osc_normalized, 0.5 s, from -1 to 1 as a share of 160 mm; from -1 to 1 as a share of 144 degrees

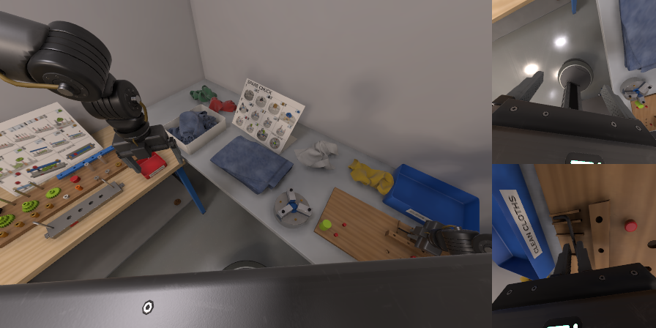R 257 -699 49, 33 -26 -91, -71 56 -42, 12. L 431 238 369, 0 0 -100, 22 -97 0, 110. Base. Camera 124 -4 760, 60 -3 -80, -6 -100 0

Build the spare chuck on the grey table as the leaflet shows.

[0.028, -0.022, -0.069, 0.000, 0.000, 0.000, 0.78, 0.000, 0.000, 0.000, 0.000, 0.000, 0.000, -1.00, 0.000, 0.000, 0.000]
